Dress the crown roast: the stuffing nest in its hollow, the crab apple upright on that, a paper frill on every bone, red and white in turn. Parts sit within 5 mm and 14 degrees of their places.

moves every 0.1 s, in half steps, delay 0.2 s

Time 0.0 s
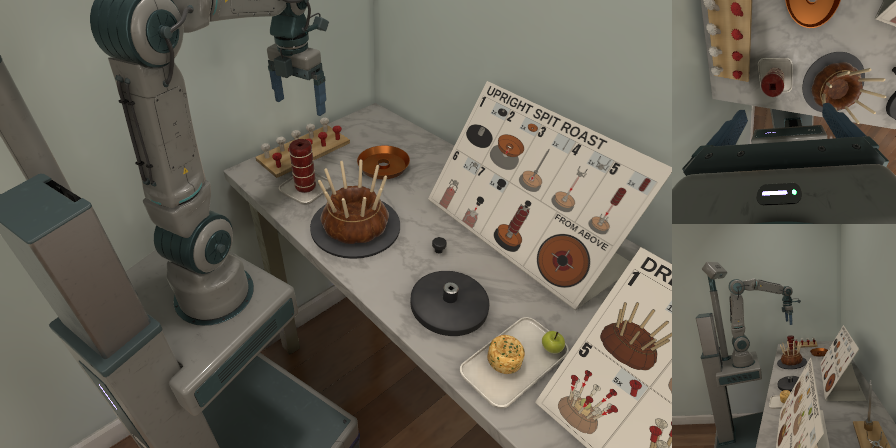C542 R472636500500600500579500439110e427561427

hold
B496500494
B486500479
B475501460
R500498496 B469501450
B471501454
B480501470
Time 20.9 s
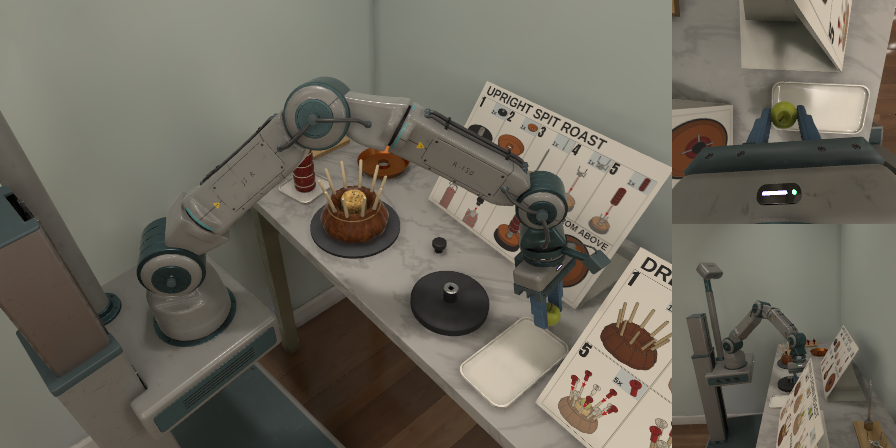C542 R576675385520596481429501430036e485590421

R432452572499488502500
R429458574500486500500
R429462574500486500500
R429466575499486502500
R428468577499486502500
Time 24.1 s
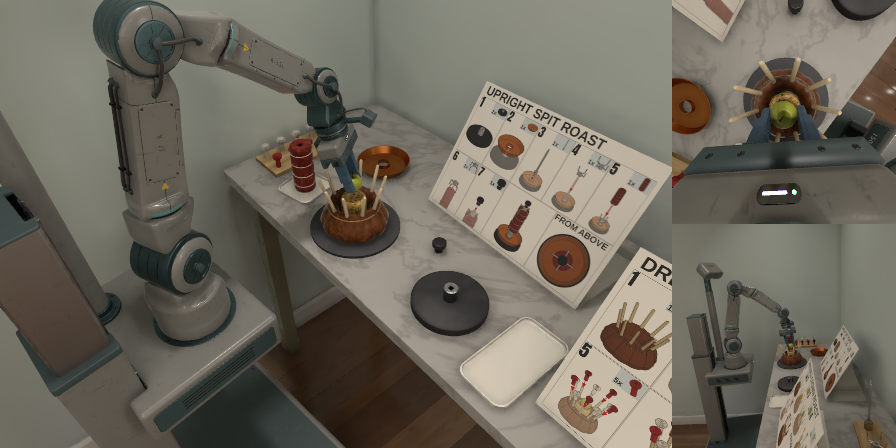C542 R499669466526596492471500404036e429563425

R500516500
R500510500
hold
hold
hold
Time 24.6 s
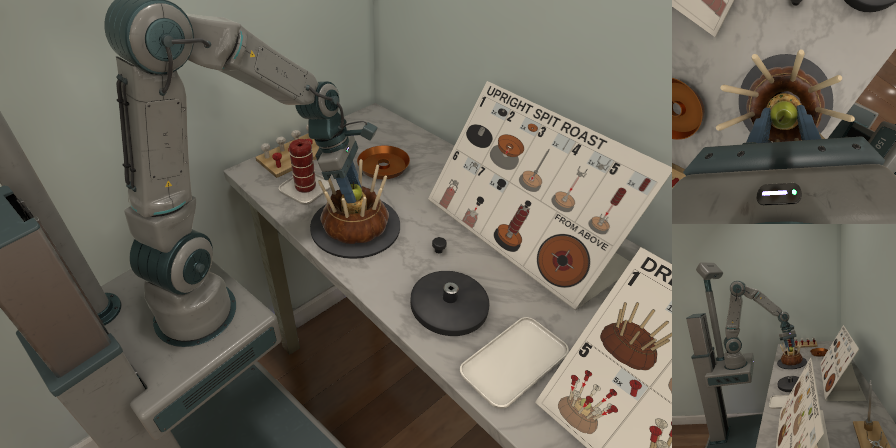C542 R499674466526596492471500404036e430563428

R500500500500500500510
R500500500500500500508
hold
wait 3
R500470500
R499440502500498500500
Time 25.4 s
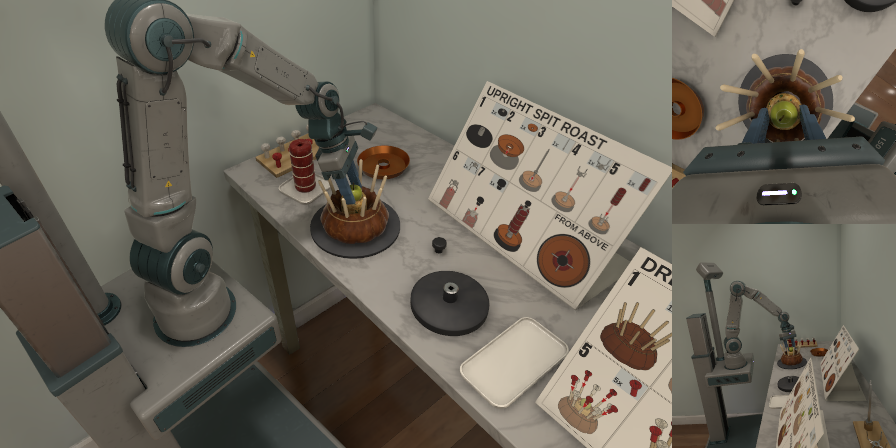C542 R499674466526596492471500404044e430563428

R497426516500488500500
R497436535500480500500
R494456557500470500500
R488476568499464502497
R483490570499462502500
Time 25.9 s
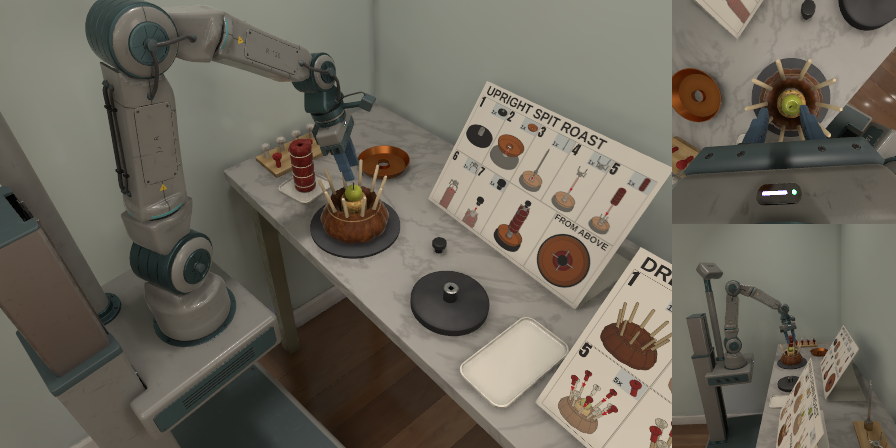C542 R499659473527596496485500401044e426562422

R482496568499460502500
R480496561500460500500
R477498558501460503500
R475500555501460503500
R476502553499460502500
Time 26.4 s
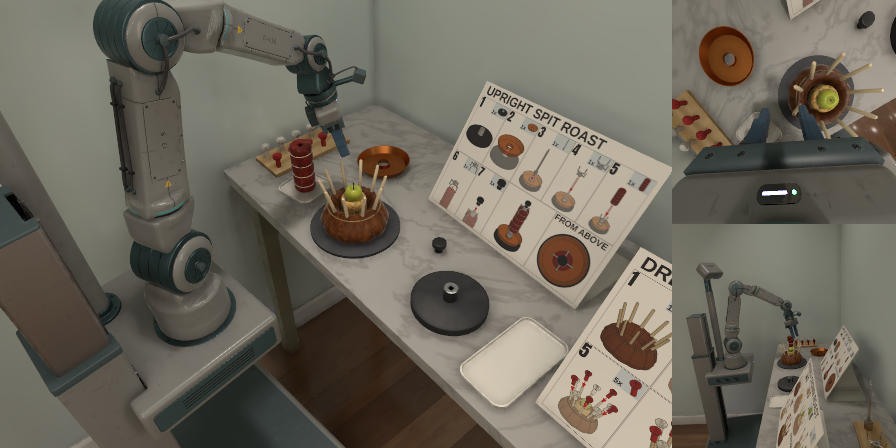C542 R494657491525597505521500402041e428563427

R475502549500462500500
R474502548500462500497
R472504546499460502497
R470506545499460502500
R471506543499462502500
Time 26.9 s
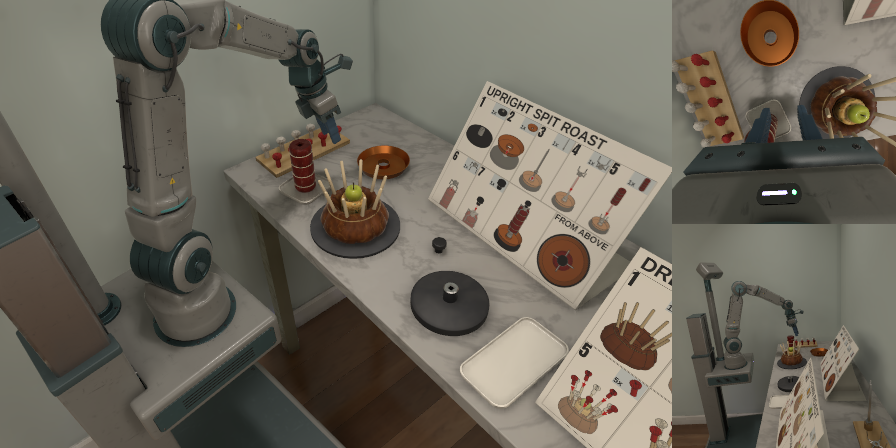C542 R486658505520597514558499418038e429564431

R470506541499462502500
R468506540499460502500
R466506539499460502500
R464508539499462502500
R463508536500462500500
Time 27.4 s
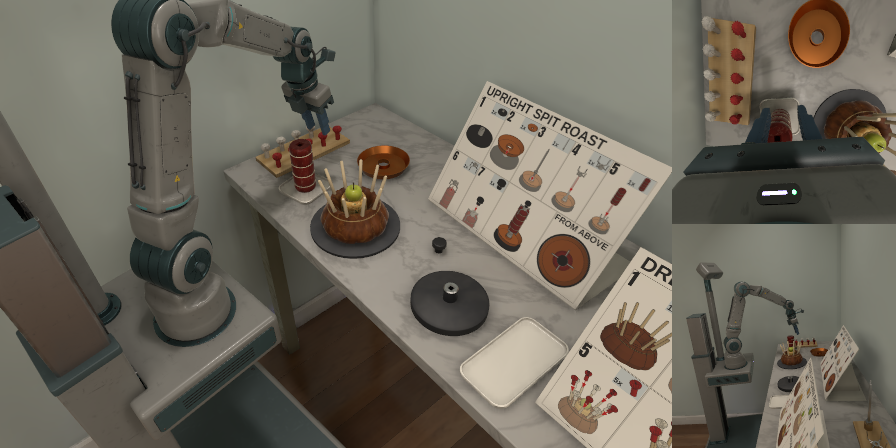C542 R479659515514597519581500441038e431565436

R463508536500460500500e498504518
R461510536499460502500
R459512535499462502500
R460512531500462500500
R456510530500460500500
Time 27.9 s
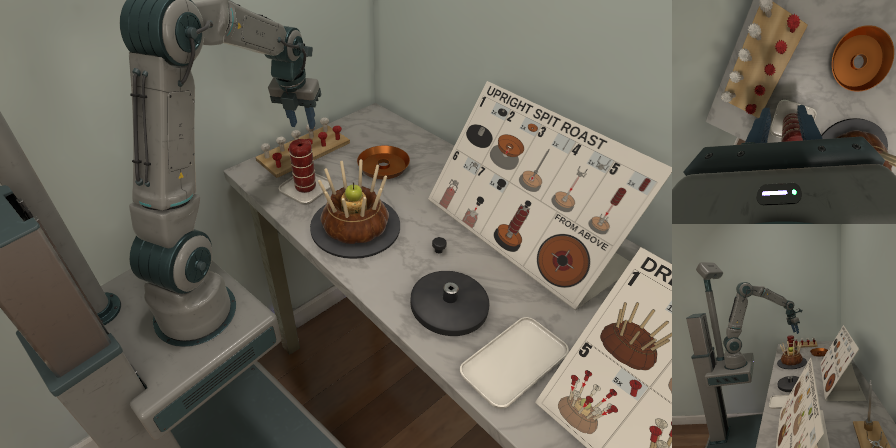C542 R469662525506598521596500474038e432567441

R454512531498460499500
R453516529497460501500
R451518528499462502500
R449520527500462500500
R445524526500460500500
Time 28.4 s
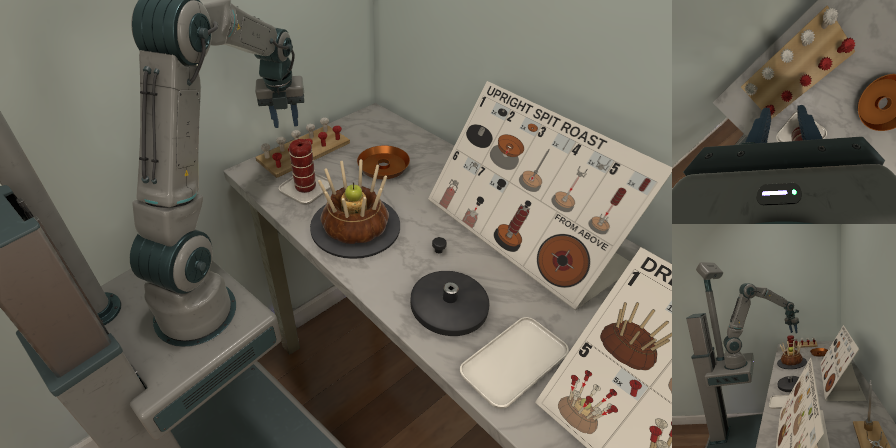C542 R455666534497598521599500513038e433569446

R441530525498460499500
R444536522498462499500
R453540516500468500500
R465544510500474500500
R482536504500484500500
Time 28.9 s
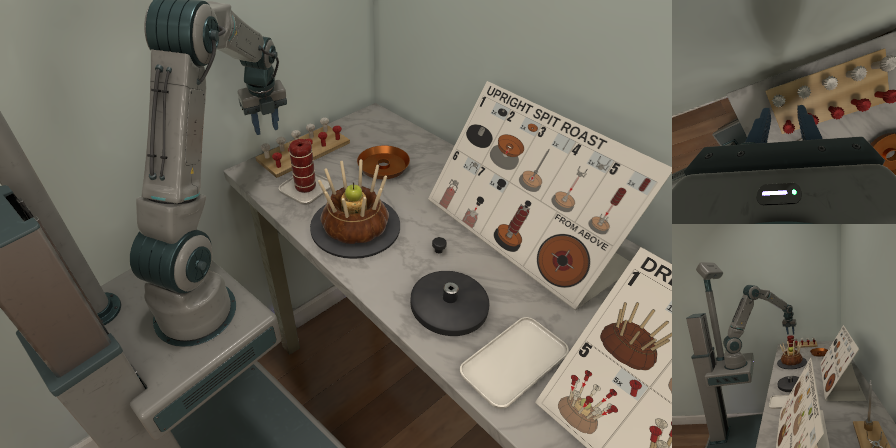C542 R443674539492598518590500543038e434573454

R493524502
R501510498
hold
hold
R500500500
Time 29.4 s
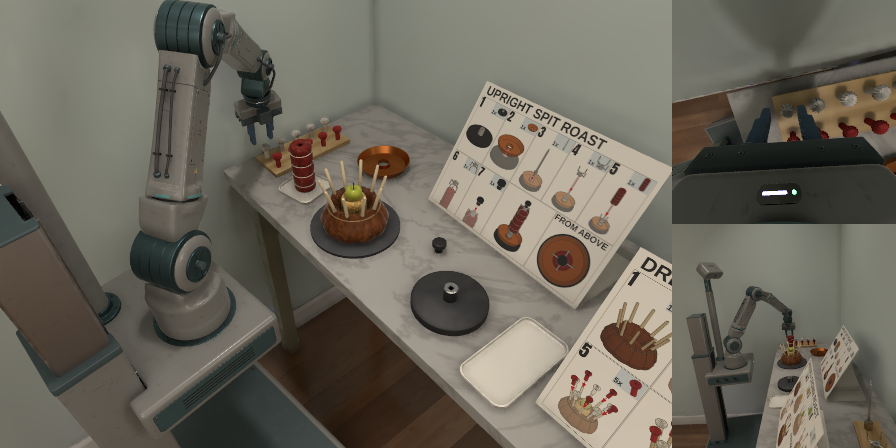C542 R440680540490598517587500550038e436575456

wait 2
R506512500500500500496
R510526501
R508534501
R503534499
R501526498
R500518500
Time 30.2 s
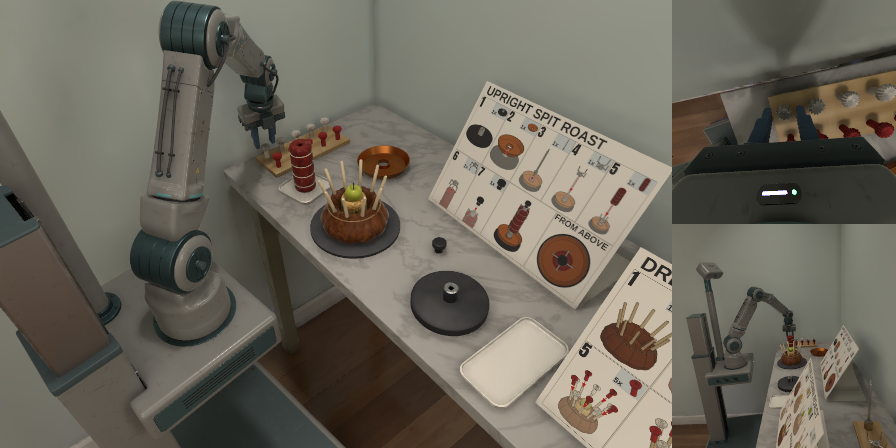C542 R442685540490598517587500550034e437577459

hold
R500502500
hold
R500500500500500500486
hold
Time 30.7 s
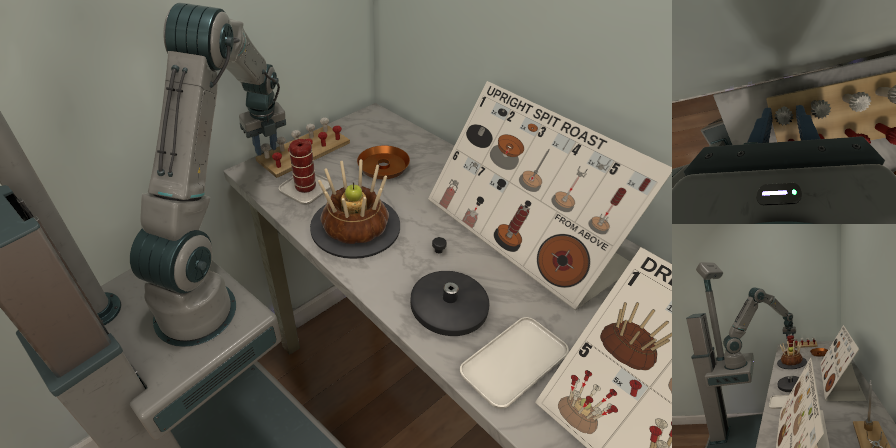C542 R442689540490598517587500550034e438578460

hold
hold
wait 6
R501472498
R501442496
R507416485503502499500
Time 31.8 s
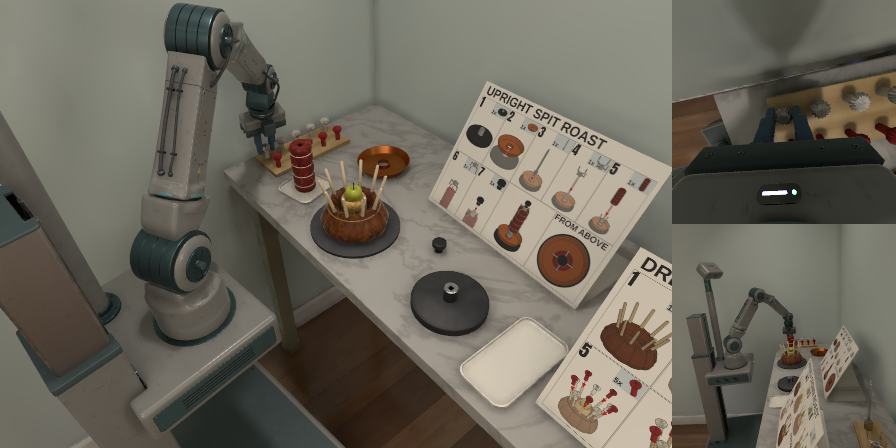C542 R442687540490598517587500550024e437577459

R514408469503504497500
R522412446504506495500
R530424430504508495500
R535436419506510496500
R540446412506510494500
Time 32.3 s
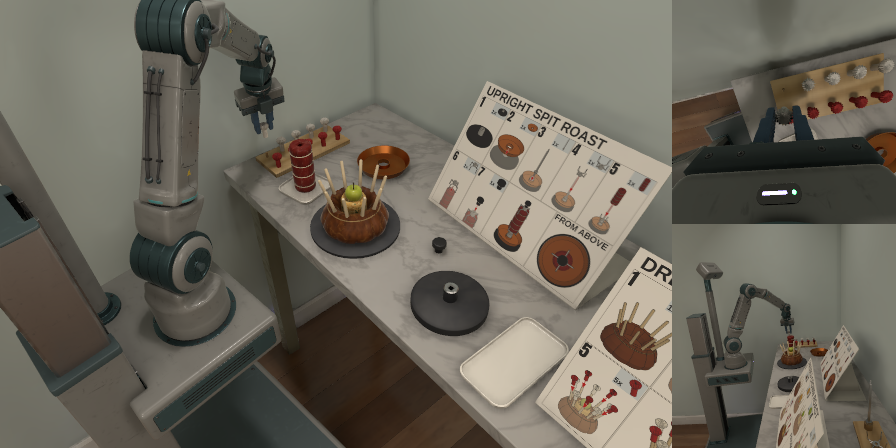C542 R446665529494598521589495546024e431567441

R541452408506508494500
R541458406504508493500
R544464405504510493500
R545468403506510494500
R545472401507510492500
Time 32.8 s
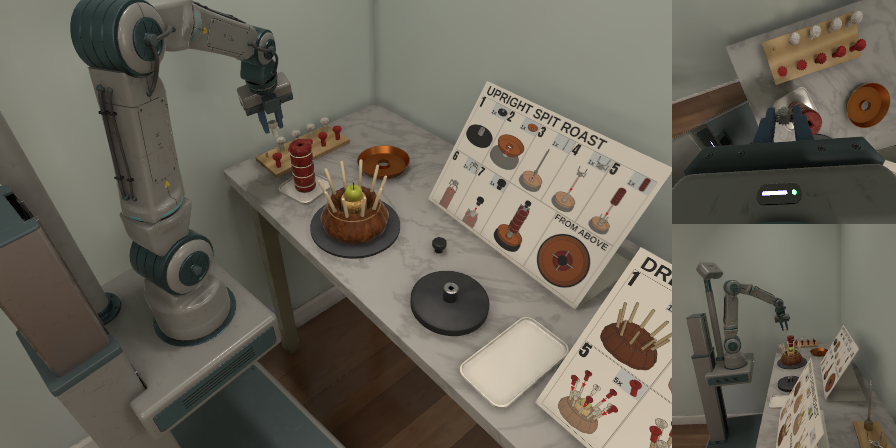C542 R456652505502596527592487537024e420561417

R547476402507510492500
R547482402506510494500
R548486400506510494500
R550492399504510493500
R550498401504510493500
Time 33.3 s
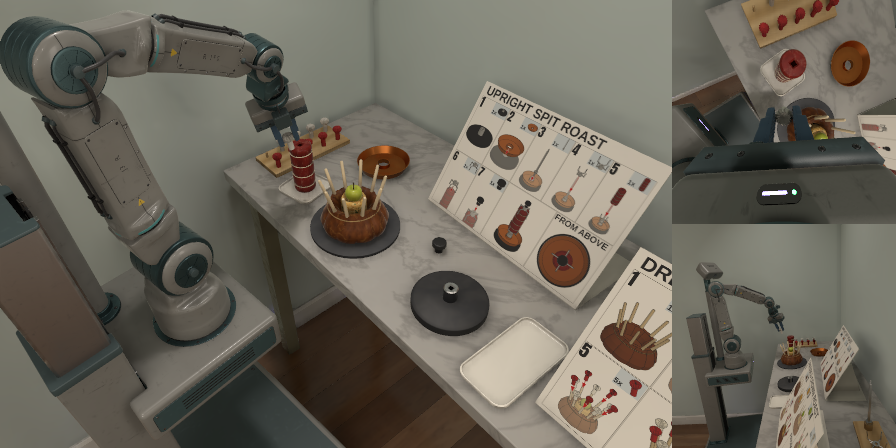C542 R468646478511593534594479528024e406562398

R552510406504508495500
R552522414504508495500
R543534440
R528540471501504496500
R516534495
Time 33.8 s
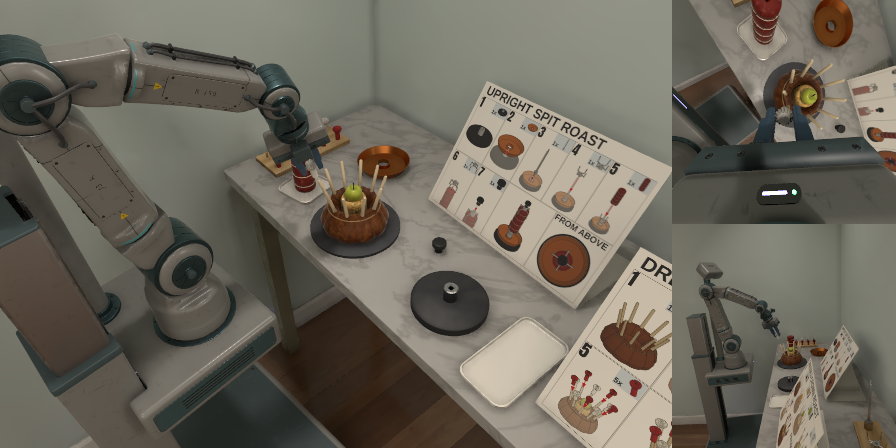C542 R481650456517591537594474520024e401563392

R508522501
R502510501
hold
hold
hold
